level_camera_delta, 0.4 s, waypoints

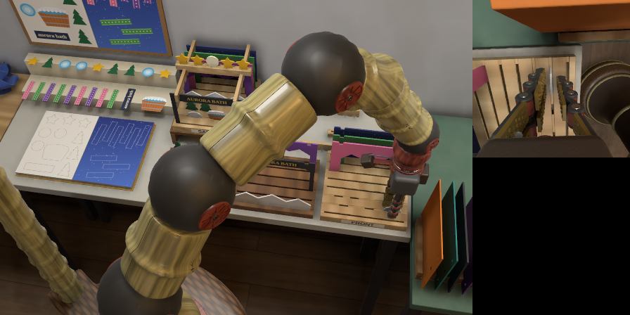R 297 1130 670, 0 100 1, -19 1 -98, 16. Base. Camera 1172, -5 81 59, 100 6 0

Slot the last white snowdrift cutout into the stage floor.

R498478500500500500497 B500500500
